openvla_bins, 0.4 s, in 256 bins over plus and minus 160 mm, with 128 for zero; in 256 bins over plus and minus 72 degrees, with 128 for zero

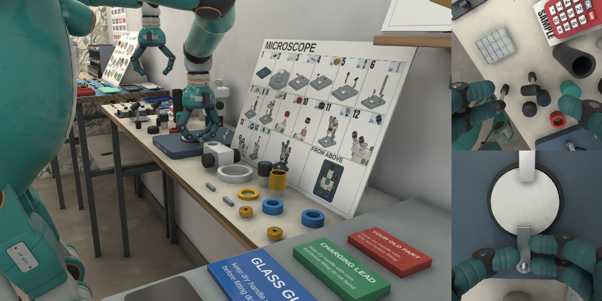R -70 -29 971, -1 95 32, 84 -17 52, 7, tips 0 -14 130, 12 10 131, -12 10 131. L -240 -258 1214, 0 95 31, 100 1 -2, 57, tips 0 38 136, 12 -37 137, -12 -37 137. Base. Camera 305, 0 -95 -31

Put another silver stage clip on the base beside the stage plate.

128 129 128 128 128 128 18 128 123 130 128 132 129 128 133 130 128 128 128 128 128 128 117 128 128 128 128 128 128 128 128 128 128 128 128
